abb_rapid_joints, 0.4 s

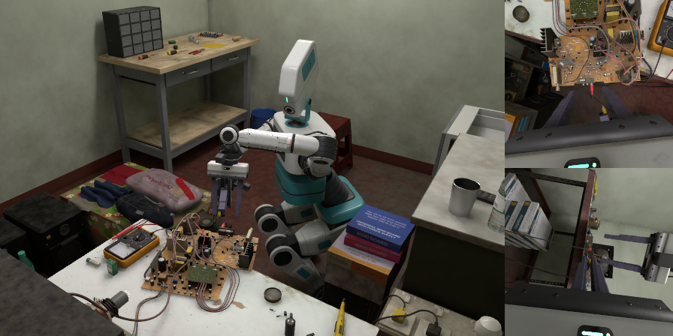R joints 67 -9 -78 77 -141 10 -65, 448 372 21, 22 98 0, -1 0 100, 9. L joints -18 130 30 91 -69 94 89, 444 455 73, 10 27 -96, 94 -33 1, 66. Torso joints 19. Camera 597 1612 866, -18 -86 -47, -98 20 1
T_ROB_R: MoveAbsJ [67.3,-9.4,-77.8,76.9,-141.3,10.4,-65.2], vmax, fine, tool0;
T_ROB_R: g_MoveTo 9.2;
T_ROB_L: MoveAbsJ [-18.1,130.3,29.8,91.3,-68.7,93.9,89.4], vmax, fine, tool0;
T_ROB_L: g_MoveTo 66.5;
Set_torso [18.8];

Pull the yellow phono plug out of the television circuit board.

T_ROB_R: MoveAbsJ [67.4,-9.5,-77.8,76.9,-141.2,10.4,-65.2], vmax, fine, tool0;
T_ROB_R: g_MoveTo 0.0;
T_ROB_L: MoveAbsJ [-26.3,134.9,35.3,80.3,-56.2,96.5,91.8], vmax, fine, tool0;
T_ROB_L: g_MoveTo 24.5;
